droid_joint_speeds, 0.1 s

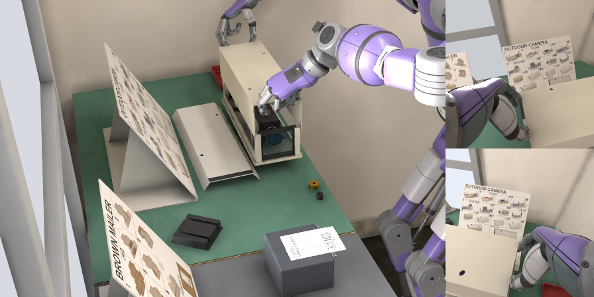R joints 78 88 -57 114 86 -47 43, 477 -321 155, 3 42 -91, 99 -13 -3, 52, tips 15 13 124, 24 80 125, 7 81 125, -10 41 66. L joints 119 50 -99 127 53 -63 104, 479 59 159, 3 -41 -91, -99 -12 2, 52, tips 15 -14 124, 24 -81 126, 6 -81 125, -10 -40 67. Torso joints 464. Base. Camera 900 1457 959, -17 -83 -53, -97 23 -6

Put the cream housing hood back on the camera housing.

[-0.05, -0.01, -0.03, -0.02, -0.03, 0.07, -0.01, 0.45, 0.000, 0.000, 0.000, 0.000, 0.000, 0.000, 0.000, 0.000, 0.000, 0.000, 0.000, 0.000, -0.06, -0.01, -0.02, -0.01, -0.08, 0.02, 0.03, 0.45, 0.000, 0.000, 0.000, 0.000, 0.000, 0.000, 0.000, 0.000, 0.000, 0.000, 0.000, 0.000, 0.000, 0.000, 0.000, 0.00]
